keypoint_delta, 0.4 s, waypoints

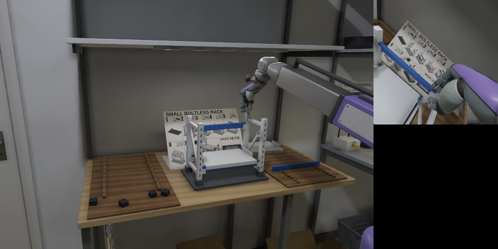R 274 235 1188, -1 100 -3, -39 3 92, 21, tips 15 29 122, 21 66 123, 4 66 123, -12 66 119, -27 68 108. Base. Camera 544, 0 25 97, 100 -1 0

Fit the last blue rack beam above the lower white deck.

R619539500501500498499499507t500500500i500500500m500500500r500499500
